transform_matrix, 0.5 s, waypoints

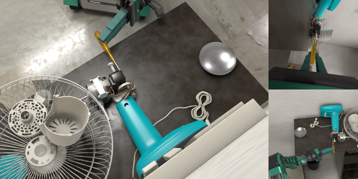R 945 187 52, 89 -45 -5, 5 -1 100, 20. Camera 1404 372 901, -34 -6 -94, -17 98 0
matrix: 0.454 0.051 0.890 0.945 0.891 -0.009 -0.454 0.187 -0.015 0.999 -0.050 0.052; gripper: 0.020

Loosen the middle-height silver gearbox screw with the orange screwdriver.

matrix: 0.469 0.254 0.846 0.943 0.875 -0.265 -0.406 0.184 0.121 0.930 -0.346 0.053; gripper: 0.000
